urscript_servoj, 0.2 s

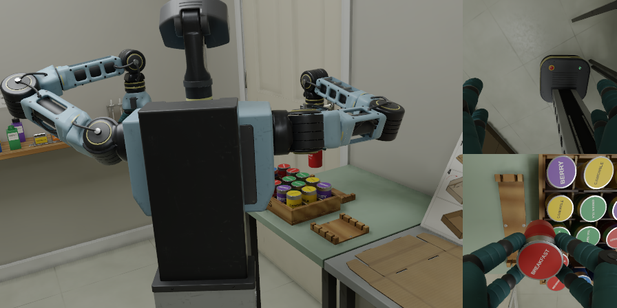R joints 77 60 -64 97 -95 104 95, 488 -314 184, 0 0 -100, -50 87 0, 28, tips 19 -22 131, 19 22 131, -19 22 131, -19 -22 130. L joints 140 63 -111 126 -59 97 -30, 346 222 293, 0 0 -100, 0 -100 0, 112, tips 19 66 131, 19 -66 131, -19 -66 131, -19 66 131. Torso joints 668. Base. Camera -956 -129 649, 95 6 -31, 4 -100 -7
servoj([1.3371, 1.0459, -1.1232, 1.6973, -1.6620, 1.8238, 1.6593]) # right
rq_move(191) # right
set_thumb([0.019, -0.022, 0.131]) # right
set_index([0.019, 0.022, 0.131]) # right
set_middle([-0.019, 0.022, 0.131]) # right
set_ring([-0.019, -0.022, 0.130]) # right
servoj([2.4372, 1.1082, -1.9418, 2.1924, -1.0319, 1.6995, -0.5228]) # left
rq_move(0) # left
set_thumb([0.019, 0.066, 0.131]) # left
set_index([0.019, -0.066, 0.131]) # left
set_middle([-0.019, -0.066, 0.131]) # left
set_ring([-0.019, 0.066, 0.131]) # left
set_torso([0.668])
set_base([0.000, 0.000, 0.0000])

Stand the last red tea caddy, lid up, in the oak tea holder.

servoj([1.3612, 0.8793, -1.1522, 1.6765, -1.6802, 1.8297, 1.7995]) # right
rq_move(224) # right
set_thumb([0.019, -0.014, 0.129]) # right
set_index([0.019, 0.012, 0.128]) # right
set_middle([-0.019, 0.011, 0.127]) # right
set_ring([-0.019, -0.012, 0.127]) # right
servoj([2.4371, 1.1098, -1.9419, 2.1930, -1.0318, 1.6992, -0.5232]) # left
set_base([0.000, 0.000, 0.0001])
